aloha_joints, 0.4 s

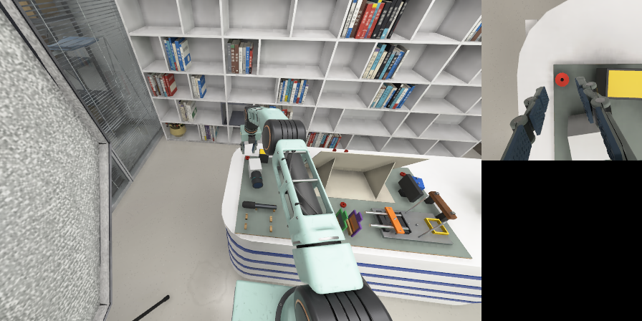R joints -12 73 6 44 -7 50 3, 757 182 96, 23 6 -97, 25 -97 0, 45. Torso joints 384. Base. Camera 0 144 787, 69 7 -72, 11 -99 0
[-0.208, 1.279, 0.103, 0.761, -0.125, 0.864, 0.045, 0.33, 0.384, 0.000, 0.000, 0.000]

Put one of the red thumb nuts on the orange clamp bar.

[-0.205, 1.308, 0.106, 0.771, -0.124, 0.803, 0.037, 0.33, 0.384, 0.000, 0.000, 0.000]
